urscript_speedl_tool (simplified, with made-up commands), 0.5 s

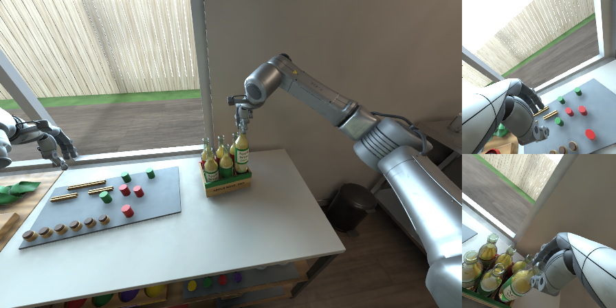R 46 370 590, 0 100 0, -21 0 98, 19, tips 16 32 134, 26 67 136, 7 68 135, -11 47 60. L -491 356 389, 0 100 0, 36 0 -93, 35, tips 14 -25 134, 26 -77 136, 7 -76 136, -11 -44 71. Base. Camera 1487, 0 65 76, 100 0 0

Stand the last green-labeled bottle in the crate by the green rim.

right: speedl(in_tool([0.000, 0.001, 0.124, 0.00, 0.00, 0.00]), a=5)
right: rq_move(244)
right: set_thumb([0.000, 0.000, 0.000])
right: set_index([0.001, 0.000, -0.002])
right: set_middle([0.000, 0.000, 0.000])
right: set_ring([0.000, 0.000, 0.000])
left: speedl(in_tool([0.000, -0.001, 0.000, 0.00, 0.00, 0.00]), a=5)
left: rq_move(168)
left: set_thumb([0.000, 0.000, 0.000])
left: set_index([0.000, 0.000, 0.000])
left: set_middle([0.000, 0.000, 0.000])
left: set_ring([0.000, 0.000, 0.000])
set_base([0.000, 0.000, 0.000])
